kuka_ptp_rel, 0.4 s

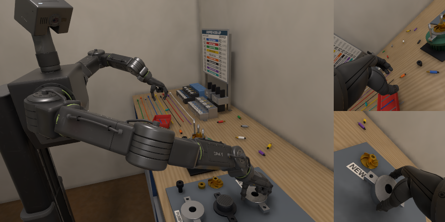R joints 80 40 -114 67 62 -29 51, 654 -290 33, 0 0 -100, 100 0 0, 71, tips 12 -3 105, 20 81 106, 5 81 105, -9 36 47, -18 35 42. L joints 121 76 -123 133 60 -64 65, 452 270 240, 0 0 -100, -100 0 0, 38, tips 12 -14 104, 20 -65 106, 6 -65 106, -9 -34 55, -18 -33 50. Torso joints 832. Base. Camera 285 -818 604, 17 91 -37, 97 -22 -9

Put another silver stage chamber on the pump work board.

R: PTP_REL {A1 8.08, A2 3.30, A3 -0.86, A4 8.64, A5 1.99, A6 -6.48, A7 0.57}
R: GRIP(80.6)
R: SET_thumb({thumb_x -0.1, thumb_y -6.3, thumb_z -1.2})
R: SET_index({index_x 0.2, index_y 6.1, index_z -1.1})
R: SET_middle({middle_x 0.0, middle_y 6.8, middle_z 0.1})
R: SET_ring({ring_x 0.2, ring_y -1.2, ring_z 1.3})
R: SET_little({little_x -0.3, little_y 0.0, little_z 1.0})
L: PTP_REL {A1 -0.04, A2 -0.07, A3 -0.02, A4 -0.03, A5 -0.05, A6 0.03, A7 0.06}
L: GRIP(38.5)
